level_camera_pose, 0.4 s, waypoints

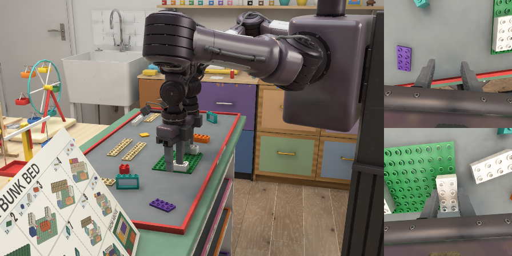R -12 491 1270, 0 100 0, 25 0 97, 30. L -48 446 1027, 0 100 0, 48 0 87, 44. Base. Camera 530, 0 32 95, 100 0 0
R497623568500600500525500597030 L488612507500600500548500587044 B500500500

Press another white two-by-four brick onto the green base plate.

R497626568500600500525500597021 L488611507
